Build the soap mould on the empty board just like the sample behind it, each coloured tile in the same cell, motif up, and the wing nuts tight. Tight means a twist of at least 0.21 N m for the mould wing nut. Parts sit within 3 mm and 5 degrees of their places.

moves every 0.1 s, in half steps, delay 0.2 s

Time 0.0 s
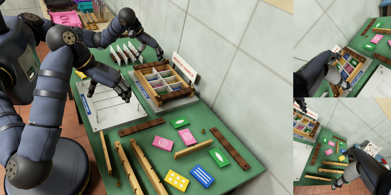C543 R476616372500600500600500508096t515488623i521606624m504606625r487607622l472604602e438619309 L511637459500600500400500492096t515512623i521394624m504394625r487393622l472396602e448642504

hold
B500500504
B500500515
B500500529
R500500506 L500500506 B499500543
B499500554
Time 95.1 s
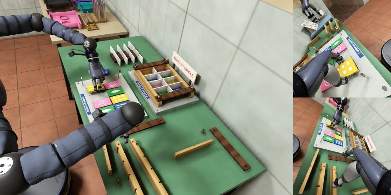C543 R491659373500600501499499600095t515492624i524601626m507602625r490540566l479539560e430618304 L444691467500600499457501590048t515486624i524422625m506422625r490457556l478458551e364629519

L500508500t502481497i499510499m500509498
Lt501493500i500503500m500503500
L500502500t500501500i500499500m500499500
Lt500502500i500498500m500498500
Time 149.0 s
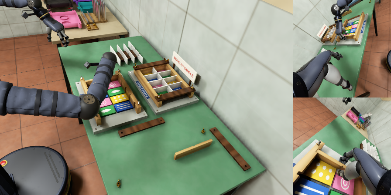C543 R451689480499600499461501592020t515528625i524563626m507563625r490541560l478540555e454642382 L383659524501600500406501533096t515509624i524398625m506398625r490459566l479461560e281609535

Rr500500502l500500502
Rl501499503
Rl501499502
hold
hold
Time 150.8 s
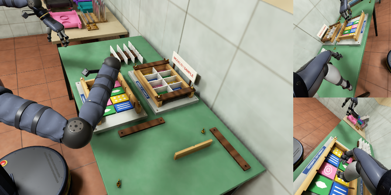C543 R460670439500600500460500592028t515525624i524569625m507568625r490540566l479539559e454633345 L383659524501600500406501533096t515509624i524398625m506398625r490459566l479461560e281609535

R523486400e467472422
R523486400
R523488400
R523498400500498500500
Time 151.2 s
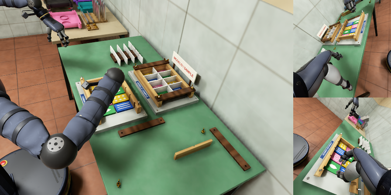C543 R465667417500600500461500592028t515525624i524569625m507568625r490540566l479539559e447628326 L383659524501600500406501533096t515509624i524398625m506398625r490459566l479461560e281609535

R524506402
R523512400
R523516400
R523518400
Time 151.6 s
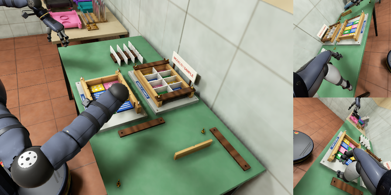C543 R470667395500600500460500592028t515525624i524569625m507568625r490540566l479539559e438624312 L383659524501600500406501533096t515509624i524398625m506398625r490459566l479461560e281609535

R522518402
R523518403
R524516402
R523516400
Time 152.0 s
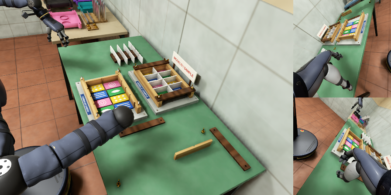C543 R475670372500600500460500592028t515525624i524569625m507568625r490540566l479539559e429619303 L383659524501600500406501533096t515509624i524398625m506398625r490459566l479461560e281609535

R523518400500498500500
R522518402
R522518402
R523518400
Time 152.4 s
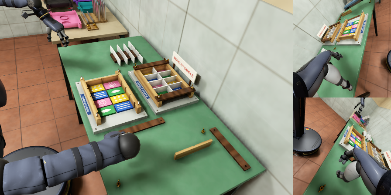C543 R480674350500600501459499591028t515525624i524569625m507568625r490540566l479539559e423615299 L383659524501600500406501533096t515509624i524398625m506398625r490459566l479461560e281609535

R523516403
R521514417
R515512435
R510510454
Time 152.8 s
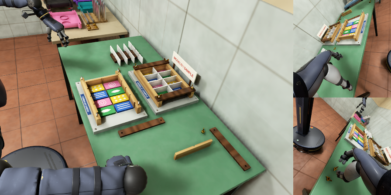C543 R484678328500600501459499591028t515525624i524569625m507568625r490540566l479539559e422614298 L383659524501600500406501533096t515509624i524398625m506398625r490459566l479461560e281609535

R506506470
R502502486
hold
hold
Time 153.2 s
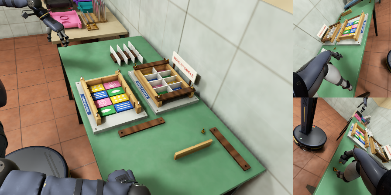C543 R486680319500600501459499591028t515525624i524569625m507568625r490540566l479539559e424616299 L383659524501600500406501533096t515509624i524398625m506398625r490459566l479461560e281609535

hold
B505500500
B514500500
B524500500
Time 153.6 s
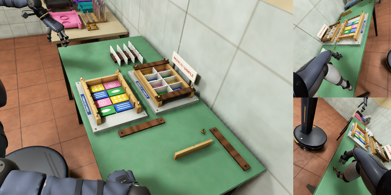C543 R486680319500600500459500591028t515525624i524569625m507568625r490540566l479539559e424616300 L383659524501600500406501533096t515509624i524398625m506398625r490459566l479461560e281609535

B533500501
B542500501
B550500501
B556500501
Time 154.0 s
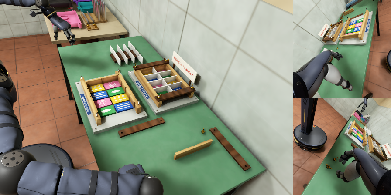C543 R496680326500600500459500591028t515525624i524569625m507568625r490540566l479539559e432616305 L392659531501600500406501533096t515509624i524398625m506398625r490459566l479461560e289609540

B560500501
B564500500
B567500500
B567500500
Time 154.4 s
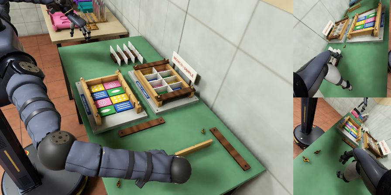C543 R517680341500600500459500591028t515525624i524569625m507568625r490540566l479539559e452616319 L413659546501600500405501533096t515509624i524398625m506398625r490459566l479461560e309609554

B566500501
B564500501
B560500500
B554500500
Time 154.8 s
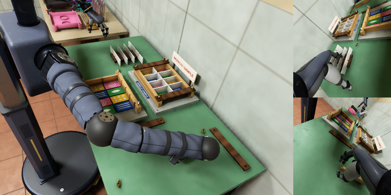C543 R541680359500600500459500591028t515525624i524569625m507568625r490540566l479539559e476616337 L437659563501600500405501533096t515509624i524398625m506398625r490459566l479461560e333609572

B547500500
B540500500
B531500500
B522500500
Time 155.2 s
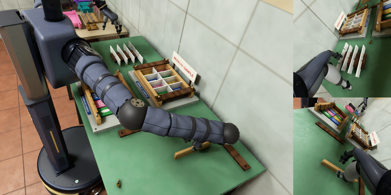C543 R560680373499600500459500591028t515525624i524569625m507568625r490540566l479539559e496616351 L456659577501600500405501533096t515509624i524398625m506398625r490459566l479461560e352609586

B512500500
hold
hold
hold
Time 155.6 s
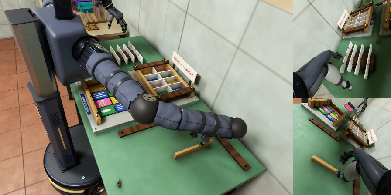C543 R567680378499600500459500591028t515525624i524569625m507568625r490540566l479539559e505616358 L463659582500600500405500532096t515509624i524398625m506398625r490459566l479461560e361609592

hold
hold
hold
hold
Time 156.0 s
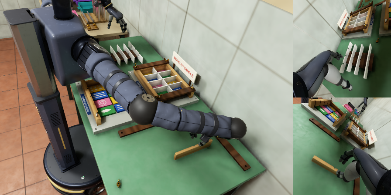C543 R566680377500600500459500591028t515525624i524569625m507568625r490540566l479539559e505616357 L462659581501600500405501532096t515509624i524398625m506398625r490459566l479461560e360609592

R497504497
R498512496
R498514496
R498512496
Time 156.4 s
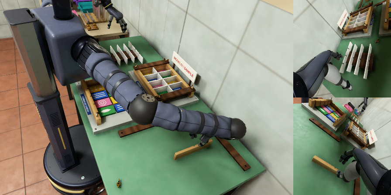C543 R566680377500600500459500591028t515525624i524569625m507568625r490540566l479539559e504616357 L462659581501600500405501532096t515509624i524398625m506398625r490459566l479461560e361609592

R498506496
R499502499
hold
hold
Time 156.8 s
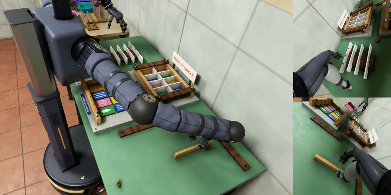C543 R566683376500600500459500591028t515525624i524569625m507568625r490540566l479539559e505616357 L462659581501600500405501532096t515509624i524398625m506398625r490459566l479461560e361609592

hold
R500522500499500499500
R501544501
R501546501
R501536501
R500524500
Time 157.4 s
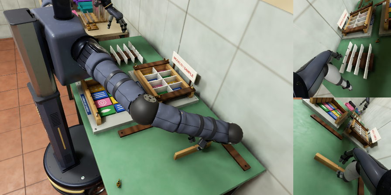C543 R566687376500600500459500591028t515525624i524569625m507568625r490540566l479539559e506618358 L462659581501600500405501532096t515509624i524398625m506398625r490459566l479461560e361609592

R500516500
hold
hold
Rt500503500i500497500m500496500
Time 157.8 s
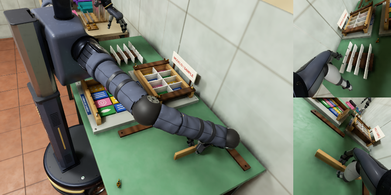C543 R566694376500600500459500591028t515525624i524569625m507568625r490540566l479539559e507619359 L462659581501600500405501532096t515509624i524398625m506398625r490459566l479461560e361609592

Ri500496500m500495500
Rt500503500i500496500m500495500
Rt500503500i500496500m500495500
Ri500496500m500495500
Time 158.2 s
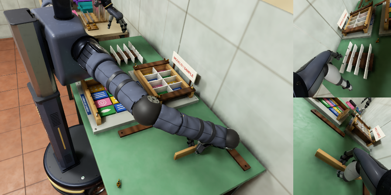C543 R566694376500600500459500591023t515527624i524566625m507565625r490540566l479539559e507619359 L462659581501600500405501532096t515509624i524398625m506398625r490459566l479461560e361609592

Rt500503500i500496500m500495500
Ri500496500m500495500
Rt500503500i500496500m500495500
Rt500503501i500496500m499495500
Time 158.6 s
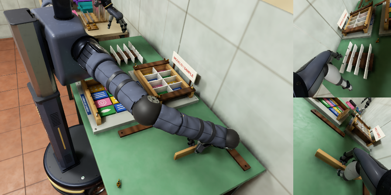C543 R566694376500600500459500591015t515530624i524561625m507559625r490540566l479539559e507619359 L462659581501600500405501532096t515509624i524398625m506398625r490459566l479461560e361609592

Rt500498500i500495500m499500499
Ri500495500
Ri499495500
Rt500507499i499499500m500497500
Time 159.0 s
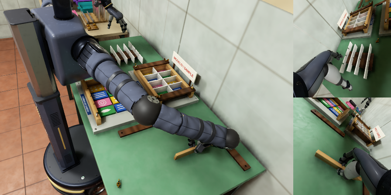C543 R566694376500600500459500591010t515531625i524557625m506556626r490540566l479539559e507619359 L462659581501600500405501532096t515509624i524398625m506398625r490459566l479461560e361609592

Rt501514497i499498498m500494498r500500498l500500498
Rt501519495i498495497m500492497r500500497
Ri498493496l501500497
Rt501515495i498492497m499492496r500500497
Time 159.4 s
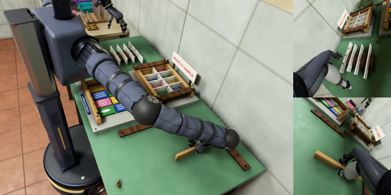C543 R566694376500600500459501591008t515532624i524555626m506556625r490540565l479539559e507619359 L462659581501600500405501532096t515509624i524398625m506398625r490459566l479461560e361609592

Rr500500497l501501497
hold
Rr499500497l500500498
Rl500500498
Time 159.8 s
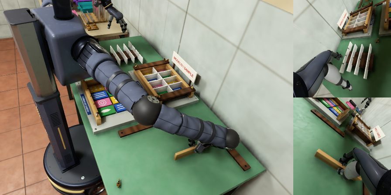C543 R566694376500600500459500591007t515533624i523556625m506555625r491540561l479539556e507619359 L462659581501600500405501532096t515509624i524398625m506398625r490459566l479461560e361609592

Rr500501497l500500498
R499494501
R499488501t501514496l500501499
R499476499
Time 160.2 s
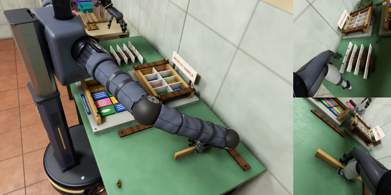C543 R566694376500600500459500591007t515533624i523556625m506555625r490541558l479540553e507619359 L462659581501600500405501532096t515509624i524398625m506398625r490459566l479461560e361609592

R500468500r499501499l500501499
R500462500
R500464500
R500478500
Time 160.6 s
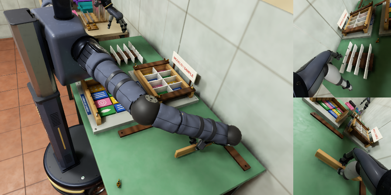C543 R566688376500600500459500591007t515533624i523555625m506555625r490542557l478541551e506618358 L462659581501600500405501532096t515509624i524398625m506398625r490459566l479461560e361609592

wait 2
R500500500
hold
B493500500
B482500500
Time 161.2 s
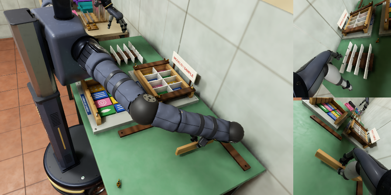C543 R566684376500600500459501591007t515533624i523555625m506555625r490542556l478541551e505617358 L462659581501600500405501532096t515509624i524398625m506398625r490459566l479461560e361609592

Rt500514495m500492496r500501499l500501500 B470500500
B459500500
B449500500
B443500500
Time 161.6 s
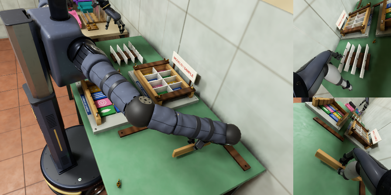C543 R561685373500600499459501591007t515533624i523555625m506555625r490542556l478541551e499617353 L457659578500600500405500532096t515509624i524398625m506398625r490459566l479461560e355609588

B440500500
B438500500
B439500500
B444500499
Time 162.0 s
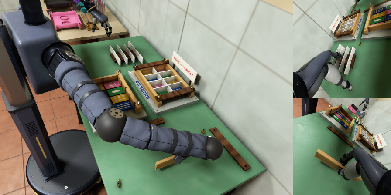C543 R540684358500600500459500591007t515533624i523555625m506555625r490543556l478542551e479617339 L436659563501600500405501532096t515509624i524398625m506398625r490459566l479461560e335609573

B451500499
B460500500
B471500500
B483500500
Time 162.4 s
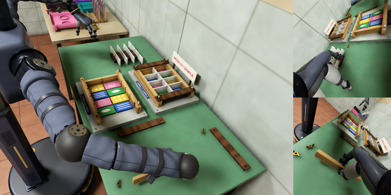C543 R520684342501600500459500591007t515533624i523555625m506555625r490543556l478542551e459617324 L416659548501600500405501533096t515509624i524398625m506398625r490459566l479461560e315609559

hold
hold
hold
hold
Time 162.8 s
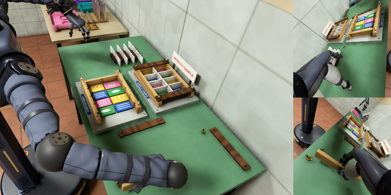C543 R513684337501600500459500591007t515533624i523555625m506555625r490543556l478542551e452617319 L409659543501600500405501533096t515509624i524398625m506398625r490459566l479461560e308609554

hold
hold
hold
hold
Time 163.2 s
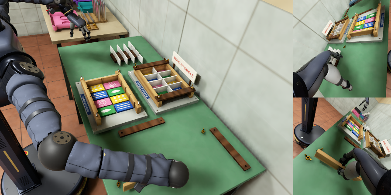C543 R513684338500600500459500591007t515533624i523555625m506555625r490543556l478542551e452617319 L409659543501600500405501533096t515509624i524398625m506398625r490459566l479461560e308609554

hold
Rt500514496i499493497m499491495
R496496507
R487486529
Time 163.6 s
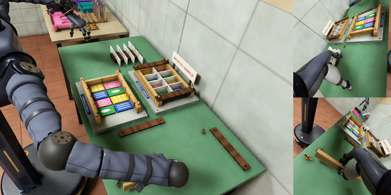C543 R513684338500600500459500591007t515533624i523555625m506555625r490543556l478542551e452617319 L410659543501600500405501533096t515509624i524398625m506398625r490459566l479461560e308609554

R477478553
R468472577
R461470593
R459472596
